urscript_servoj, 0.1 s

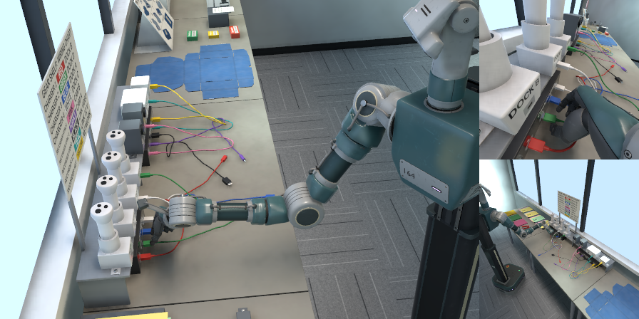R joints 25 15 24 71 -37 -77 104, 533 -552 55, 40 -24 -89, -51 -86 0, 14, tips 15 26 124, 15 68 125, 6 43 72, -10 41 65, -22 40 58. Torso joints 733. Base. Camera 995 636 1168, -45 -69 -57, -82 57 -5
servoj([0.4290, 0.2565, 0.4178, 1.2316, -0.6503, -1.3461, 1.8224])
rq_move(217)
set_thumb([0.015, 0.026, 0.124])
set_index([0.015, 0.068, 0.125])
set_middle([0.006, 0.043, 0.072])
set_ring([-0.010, 0.041, 0.065])
set_little([-0.022, 0.040, 0.058])
set_torso([0.733])
set_base([0.000, 0.000, 0.0000])

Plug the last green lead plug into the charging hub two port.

servoj([0.4090, 0.2452, 0.4211, 1.2851, -0.6488, -1.3721, 1.8056])
rq_move(218)
set_index([0.015, 0.068, 0.126])
set_middle([0.006, 0.043, 0.074])
set_ring([-0.010, 0.040, 0.066])
set_little([-0.021, 0.040, 0.059])
set_base([0.000, 0.000, 0.0004])
